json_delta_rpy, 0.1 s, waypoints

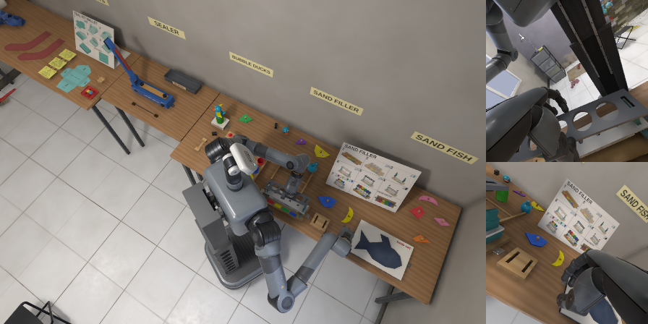R 434 -357 151, -1 0 -100, 92 39 -1, 22, tips 17 27 123, 25 66 125, 6 66 125, -13 40 67. L 338 -19 173, 0 -1 -100, 81 58 -1, 29, tips 16 -15 111, 27 -78 112, 6 -45 65, -14 -43 58. Base. Camera -134 -493 1798, 20 42 -89, 86 -50 -5

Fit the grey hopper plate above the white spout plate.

{"right": {"position": {"x": -0.1, "y": 1.1, "z": 0.1}, "rotation": {"roll": -0.2, "pitch": 0.0, "yaw": 0.1}, "grip": 0.24, "thumb": {"thumb_x": 0.0, "thumb_y": 0.1, "thumb_z": 0.0}, "index": {"index_x": 0.2, "index_y": 0.1, "index_z": 0.0}, "middle": {"middle_x": 0.0, "middle_y": 0.1, "middle_z": 0.0}, "ring": {"ring_x": -0.2, "ring_y": 0.0, "ring_z": 0.1}}, "left": {"position": {"x": 0.6, "y": -1.7, "z": -9.1}, "rotation": {"roll": 6.8, "pitch": 3.4, "yaw": 0.4}, "grip": 0.15, "thumb": {"thumb_x": 5.0, "thumb_y": -29.0, "thumb_z": -10.0}, "index": {"index_x": -2.0, "index_y": 28.0, "index_z": -13.0}, "middle": {"middle_x": 0.0, "middle_y": 0.0, "middle_z": -1.0}, "ring": {"ring_x": 0.0, "ring_y": 0.0, "ring_z": -0.9}}, "base": {"forward": 0.1, "left": 0.0, "turn_left": 0.0}}
